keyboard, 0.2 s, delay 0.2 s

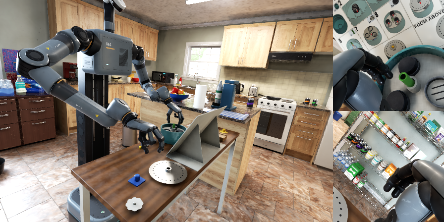R -24 302 589, 35 91 -24, 82 -42 -39, 49, tips 17 14 124, 26 79 125, 6 79 125, -13 40 67. L 85 339 1076, 1 100 -1, -93 2 36, 57, tips 17 -10 123, 27 -84 125, 6 -84 125, -13 -40 67. Camera 451, 2 24 97, 100 -9 0

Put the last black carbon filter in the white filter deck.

L> a21 r9 s36 k5 e7 l7
